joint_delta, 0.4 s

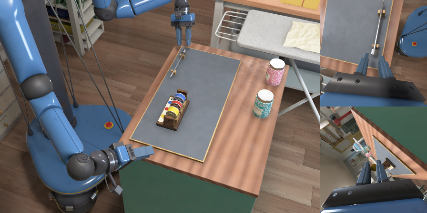R joints 26 16 73 69 -89 -156, 579 -229 117, 43 83 -36, -53 -9 -85, 20. L joints 45 -4 108 27 -105 59, 377 379 62, 29 -33 -90, -95 -18 -24, 31. Torso joints 629. Base. Camera 974 -796 1069, -36 58 -73, 85 52 0

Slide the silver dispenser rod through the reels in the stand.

R500500500500500500481 L478493460495552498500 B500500500
